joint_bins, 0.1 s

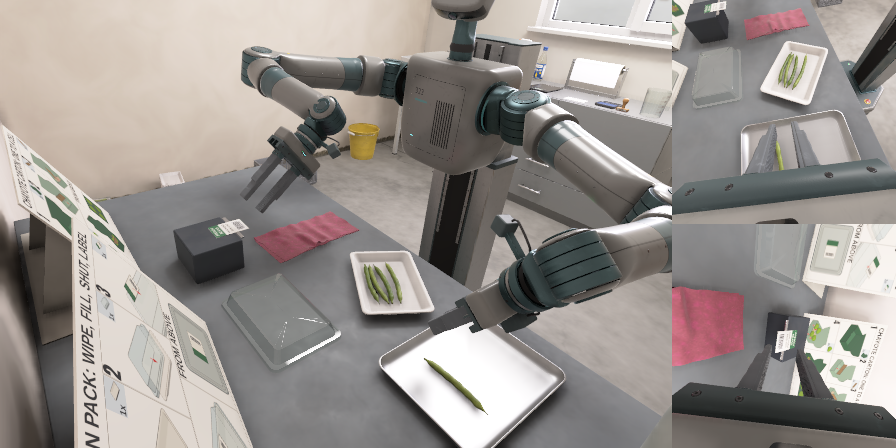R joints 97 17 -98 114 -136 88 10, 688 4 124, 77 1 -64, 64 1 77, 45. L joints 71 68 -60 76 -64 96 -82, 584 485 85, -2 -58 -81, -100 3 0, 28. Torso joints 617. Base. Camera 1045 778 567, -52 -68 -51, -81 59 4

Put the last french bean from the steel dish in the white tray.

128 128 128 128 128 128 128 91 128 124 127 115 125 130 118 55 128 128 128 128
